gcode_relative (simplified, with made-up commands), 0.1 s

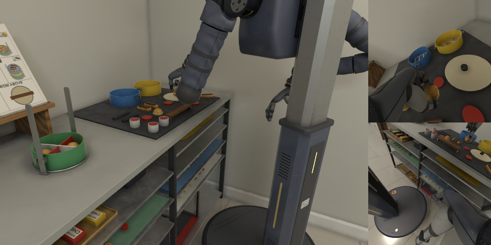R 119 -201 810, -38 7 -92, 63 74 -21, 96, tips 15 -12 123, 21 106 124, 4 106 125, -13 107 122, -28 104 102. L 510 129 894, 11 -6 -99, -78 -63 -5, 24, tips 15 -19 125, 15 -71 125, 7 -44 66, -10 -41 59, -22 -40 54. Base. Camera -576 800 1253, 77 -51 -39, -55 -84 0

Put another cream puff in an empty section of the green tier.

T2 G91 G1 X-0.8 Y15.7 Z5.5 A0.0 B0.1 C1.3 S8.7
